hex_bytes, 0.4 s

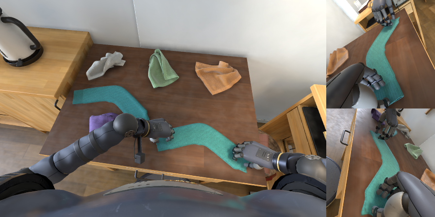R 302 638 109, -1 100 1, -80 -2 60, 26, tips 15 26 125, 21 67 126, 4 67 126, -13 68 121, -28 70 110. L -3 639 194, 2 100 0, -96 2 -27, 26, tips 15 -26 124, 21 -67 125, 4 -67 125, -12 -68 121, -27 -69 110. Base. Head 0 62. Camera 1457, 0 88 47, 100 0 0

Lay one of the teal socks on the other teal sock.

8087FA816800800800BAA8008008008008008008008008008008008008008008007FD7FF83B800800800BB3800800800800800800800800800800800800800800800800800800800800
